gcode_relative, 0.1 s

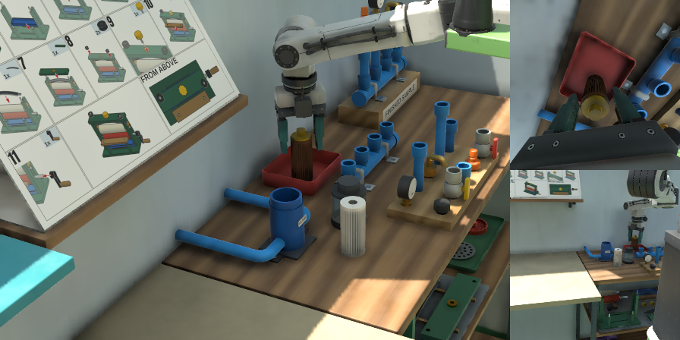R 948 -203 88, 0 0 -100, -73 -68 0, 60. Base. Camera 85 1080 849, 54 -70 -47, -81 -58 -5

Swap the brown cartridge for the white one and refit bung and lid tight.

G91 G1 X-1.0 Y0.2 Z12.0 A0.0 B0.0 C0.0 S64.5
